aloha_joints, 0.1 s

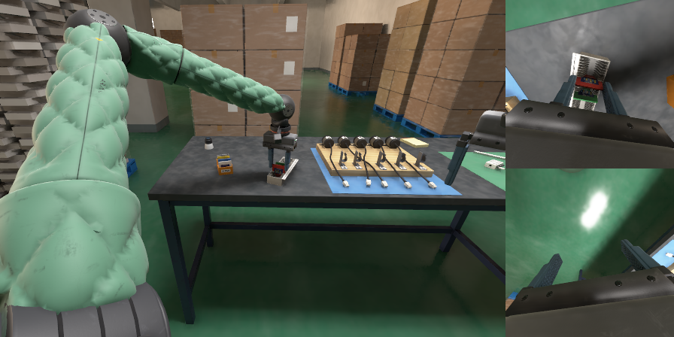R joints 92 23 -65 108 -80 114 -92, 640 36 229, 0 0 -100, 0 100 0, 110. L joints -29 125 14 101 118 -66 40, 717 568 59, 0 -1 -100, -37 93 -1, 49. Torso joints 449. Camera 124 71 438, 61 65 -45, 73 -68 0
[-0.508, 2.175, 0.240, 1.767, 2.054, -1.158, 0.703, 0.45, 1.605, 0.394, -1.126, 1.892, -1.391, 1.992, -1.600, 1.00, 0.449]

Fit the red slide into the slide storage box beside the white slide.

[-0.490, 2.177, 0.244, 1.762, 2.064, -1.180, 0.699, 0.40, 1.605, 0.395, -1.126, 1.892, -1.391, 1.992, -1.600, 1.00, 0.449]
